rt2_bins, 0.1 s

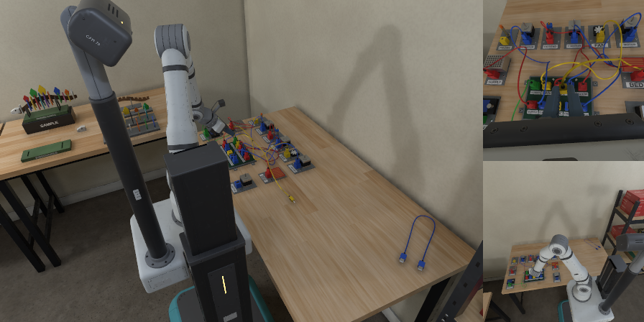R 437 -280 153, 11 -67 -74, -99 -11 -5, 12. Base. Camera -748 101 910, 76 -27 -60, -38 -92 -7

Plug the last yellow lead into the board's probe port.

0 133 129 119 126 132 121 255 128 128 128
